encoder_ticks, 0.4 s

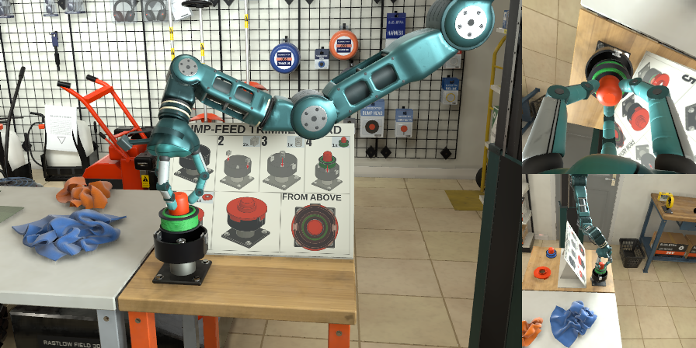R joints 1 53 63 37 -98 124, 648 59 1015, -2 0 -100, -38 -92 1, 34, tips 0 -25 152, 22 13 152, -22 13 152. Torso joints 702. Base. Camera 562 1108 1385, -7 -95 -30, -100 8 -2
2056,2654,2769,2468,932,3457,34,0,-25,152,22,13,152,-22,13,152,702,0,0,2048

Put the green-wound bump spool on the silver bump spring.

2056,2646,2770,2471,941,3451,19,0,-12,147,6,4,145,-6,4,145,702,0,0,2048
